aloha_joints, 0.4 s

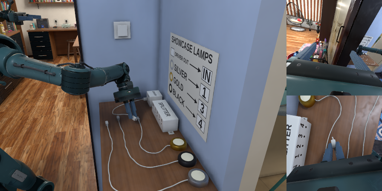R joints 25 83 -36 92 -118 96 127, 334 -601 921, -23 -38 -90, -87 50 1, 12. L joints 59 44 -23 101 -76 55 -22, 539 145 1296, 46 -88 -7, -89 -47 1, 110. Torso joints 429. Base. Camera -399 -995 1400, 82 38 -42, 42 -91 0
[1.028, 0.764, -0.396, 1.762, -1.332, 0.959, -0.390, 1.00, 0.436, 1.445, -0.628, 1.606, -2.051, 1.670, 2.219, 0.11, 0.429, 0.000, 0.000, 0.000]

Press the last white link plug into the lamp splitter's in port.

[1.027, 0.764, -0.396, 1.762, -1.332, 0.959, -0.391, 1.00, 0.483, 1.399, -0.638, 1.634, -2.170, 1.538, 1.776, 0.00, 0.429, 0.000, 0.000, 0.000]
